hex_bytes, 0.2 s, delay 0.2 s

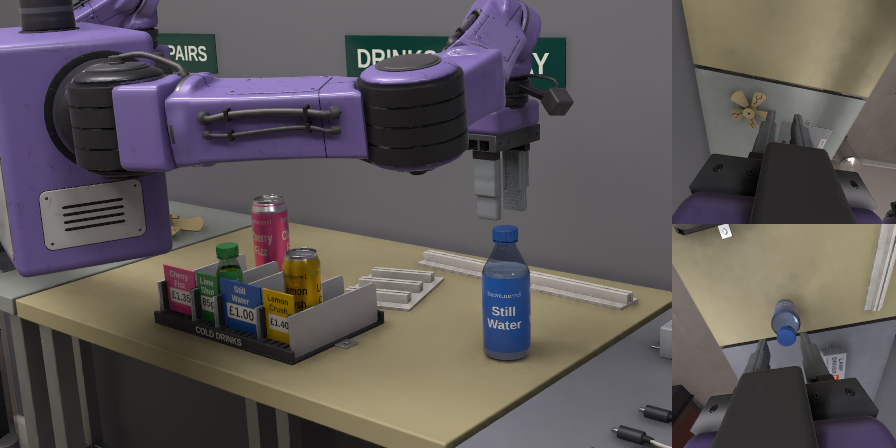R 184 300 1196, 0 100 -1, 68 1 74, 44. L -339 251 1740, 0 100 1, -67 1 -74, 24. Base. Camera 494, -1 25 97, 100 6 0

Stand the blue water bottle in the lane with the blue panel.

7FA8188CD800800800872800800800800800800BF3800800800
